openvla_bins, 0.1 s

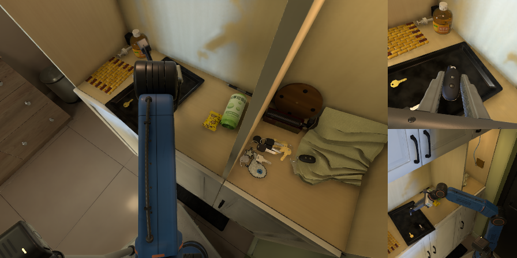R -120 -188 655, -15 -31 94, 97 -23 7, 33. Camera 636, -5 -46 -88

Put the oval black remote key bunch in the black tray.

123 113 139 127 127 126 52
